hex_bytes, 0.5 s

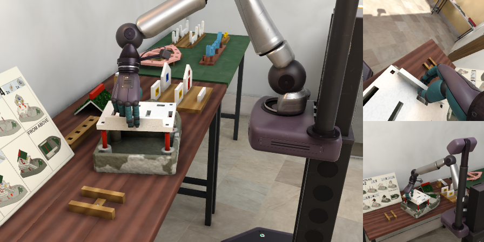R -129 478 1004, 0 99 16, -2 16 -99, 7, tips 15 35 124, 23 58 126, 7 57 126, -10 43 56, -22 41 51. Camera 635, 0 43 90, 100 -1 0

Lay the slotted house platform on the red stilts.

7FC7F985C7707F17FFFFF800800800800800800800800800800800800800800800
